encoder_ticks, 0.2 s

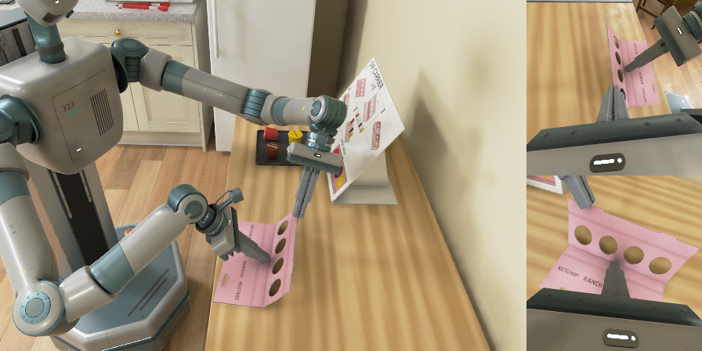R joints 60 31 -55 109 -131 79 30, 704 -71 20, 53 36 -77, 56 -83 0, 0. L joints 72 17 -44 69 -97 95 -23, 745 42 95, 1 -57 -82, -91 -33 23, 3. Torso joints 577. Base. Camera 990 -669 834, -34 69 -64, 89 45 2
2728,2401,1417,3293,561,2950,2384,0,2870,2244,1548,2829,946,3130,1791,3,577,0,0,2048

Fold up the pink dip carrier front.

2719,2403,1406,3287,551,2933,2384,0,2868,2246,1548,2856,950,3135,1805,0,577,0,0,2048
